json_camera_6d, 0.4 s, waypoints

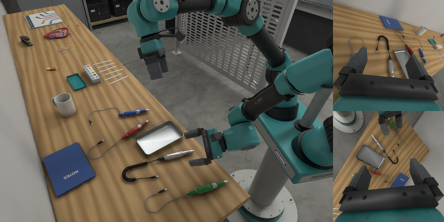R -22 -130 742, 26 92 29, -18 34 -92, 94. L 85 133 786, -96 24 18, -11 -84 53, 94. Camera 783, -1 -74 -67
{"right": {"position": [-0.022, -0.130, 0.742], "rotation": [0.948, -0.191, -0.253, -0.177, 0.345, -0.922], "gripper": 0.094}, "left": {"position": [0.085, 0.133, 0.786], "rotation": [-0.275, -0.484, -0.831, -0.110, -0.843, 0.527], "gripper": 0.094}}

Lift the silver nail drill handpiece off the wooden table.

{"right": {"position": [-0.013, -0.130, 0.732], "rotation": [0.944, -0.262, -0.201, -0.093, 0.372, -0.924], "gripper": 0.094}, "left": {"position": [0.085, 0.133, 0.786], "rotation": [-0.275, -0.484, -0.831, -0.109, -0.843, 0.527], "gripper": 0.094}}
